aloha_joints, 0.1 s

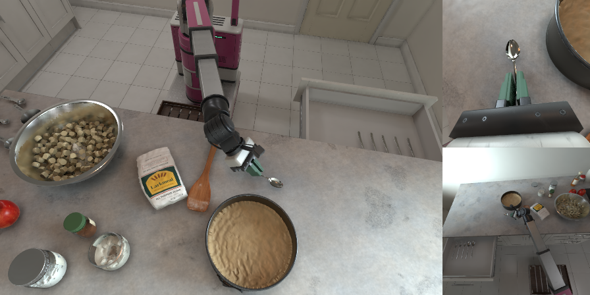R joints -19 99 211 220 39 -69 124, 892 441 188, 25 70 -67, 94 -33 0, 7. Camera 1256 385 857, -54 -8 -84, -19 98 2
[-0.331, 1.727, 0.211, 0.220, 0.672, -1.212, 2.171, 0.07]

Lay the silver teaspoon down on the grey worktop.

[-0.332, 1.709, 0.210, 0.219, 0.673, -1.199, 2.160, 0.00]
